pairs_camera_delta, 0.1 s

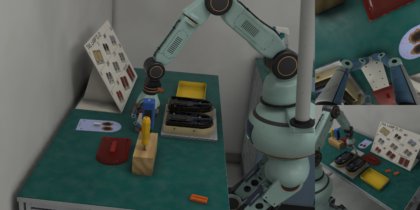R -55 83 1874, -17 90 41, -56 -43 71, 76, tips 0 -4 145, 18 11 147, -98 57 126. Base. Camera 871, 6 -91 -40

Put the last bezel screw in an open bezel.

position x=+0 y=-1 z=+0 grip=-1 thumb thumb_x=+0 thumb_y=+0 thumb_z=+0 index index_x=-1 index_y=-1 index_z=+0 middle middle_x=+0 middle_y=+0 middle_z=+0 | base forward=+0 left=+0 turn_left=+0.0
